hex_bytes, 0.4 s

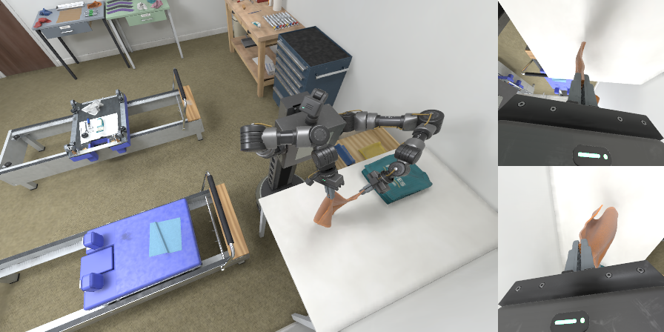R 331 815 375, 31 88 -37, -56 48 67, 3. L 594 1030 493, -52 84 -16, 21 -6 -98, 3. Base. Camera 2081, -2 84 54, 100 2 0

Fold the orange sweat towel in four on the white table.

89F94C8F56F98C9951F5C82D7DD5FA779A4A767F86800800800
